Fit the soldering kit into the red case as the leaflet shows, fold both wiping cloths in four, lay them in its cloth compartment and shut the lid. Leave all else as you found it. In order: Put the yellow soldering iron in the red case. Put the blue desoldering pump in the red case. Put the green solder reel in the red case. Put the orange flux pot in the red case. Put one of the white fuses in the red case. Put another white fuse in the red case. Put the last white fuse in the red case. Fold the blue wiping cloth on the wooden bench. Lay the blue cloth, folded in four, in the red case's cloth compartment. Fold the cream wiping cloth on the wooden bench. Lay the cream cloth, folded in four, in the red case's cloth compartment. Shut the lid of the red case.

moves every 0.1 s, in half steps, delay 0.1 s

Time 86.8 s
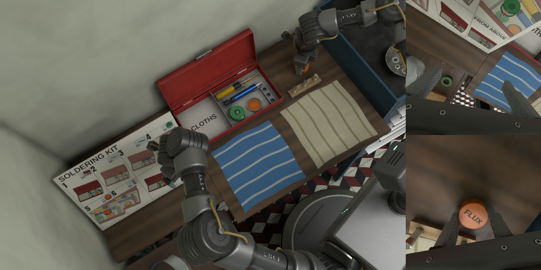C570 R544854437500600500543500590048e601763431 L442805325500600500567500575110e467729267

hold
hold
hold
hold
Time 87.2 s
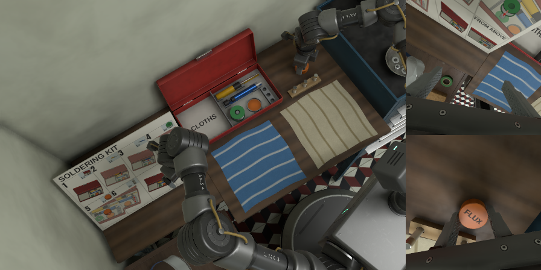C570 R544854437500600500543500590048e601763431 L442805325500600500567500575110e467729267

hold
hold
hold
hold
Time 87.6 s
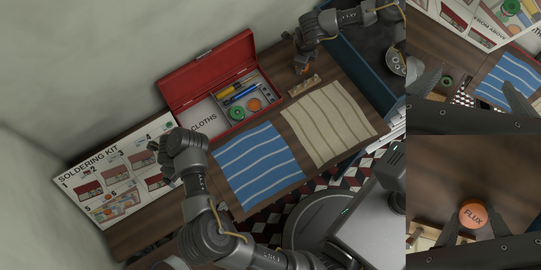C570 R544854437500600500543500590048e601763431 L442805325500600500567500575110e467729267

hold
hold
R501488499
R499472499
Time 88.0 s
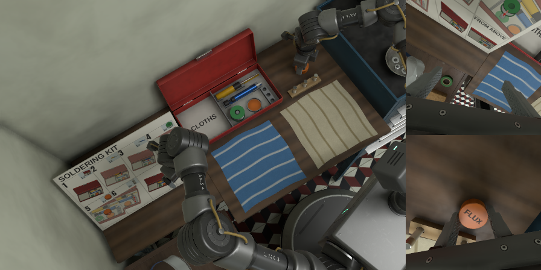C570 R544854437500600500543500590048e601763431 L442805325500600500567500575110e467729267

R489448491
R474432480
R448436460
R425454440e429460459
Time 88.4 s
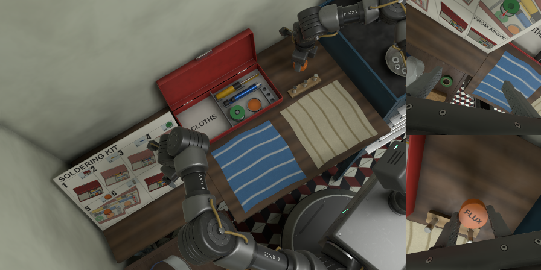C570 R538841433500600500543500590048e597756428 L442805325500600500567500575110e467729267

R411476430e412466450
R405492427e407484449
R405500424e409500449
R408502427
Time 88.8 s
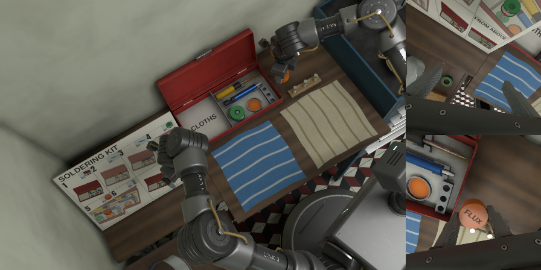C570 R518838417501600500543500590048e578751417 L442805325500600500567500575110e467729267

R413506430
R417512434
R432528445
R450542459
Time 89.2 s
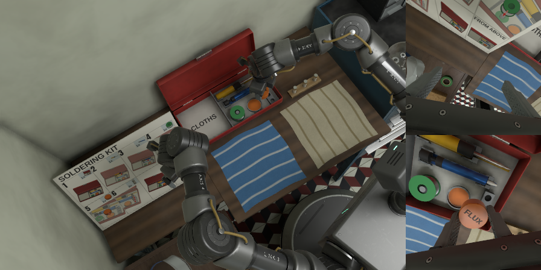C570 R501842403501600500543500590048e561756405 L442805325500600500567500575110e467729267

R473542479
R490532495
R500516500
hold
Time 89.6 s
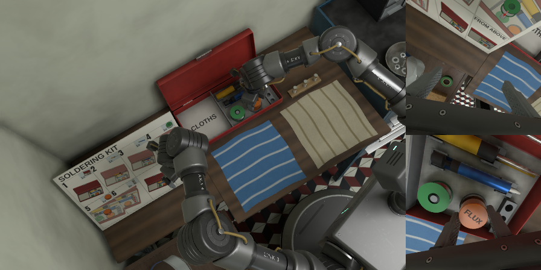C570 R497849400500600500543500590048e557761403 L442805325500600500567500575110e467729267

hold
R500500500
hold
hold
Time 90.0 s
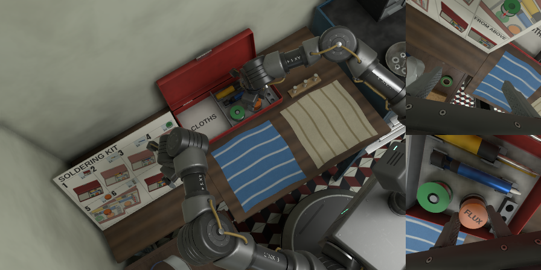C570 R497849400500600500543500590048e557761403 L442805325500600500567500575110e467729267

hold
hold
hold
hold
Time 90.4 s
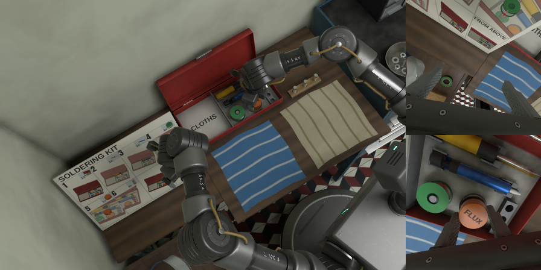C570 R497849400500600500543500590048e557761403 L442805325500600500567500575110e467729267

hold
hold
hold
hold
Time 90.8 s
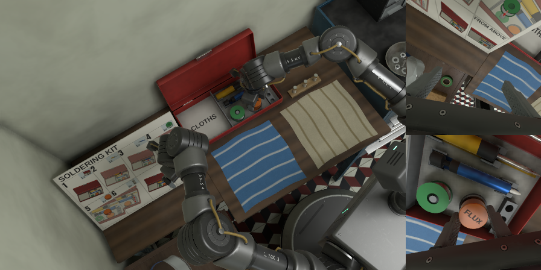C570 R497849400500600500543500590048e557761403 L442805325500600500567500575110e467729267

hold
hold
hold
hold
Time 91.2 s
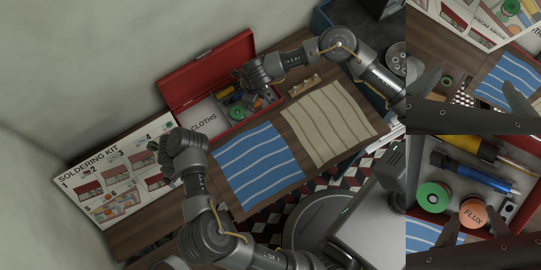C570 R497849400500600500543500590048e557761403 L442805325500600500567500575110e467729267

hold
hold
hold
R500504500
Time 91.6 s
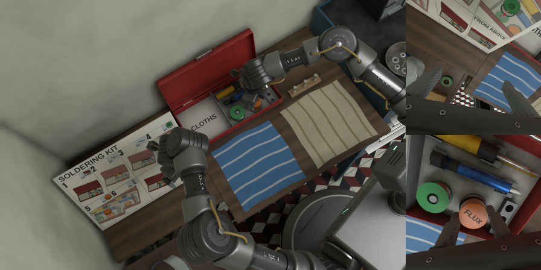C570 R497849400500600500543500590048e557761403 L442805325500600500567500575110e467729267

R500508500500502500500
R500512500
R500512500
R500512500
